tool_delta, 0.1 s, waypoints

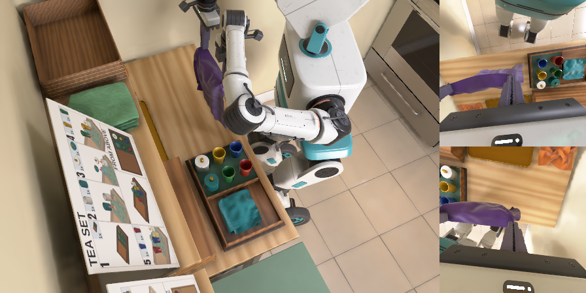R -33 946 969, -5 100 -2, -40 0 91, 2. L 46 947 794, -5 100 -2, 41 0 -91, 2. Base. Camera 1230, 2 87 49, 100 -3 0

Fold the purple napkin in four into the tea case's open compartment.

R500499501500500500498 L500499500500500499503 B500500500
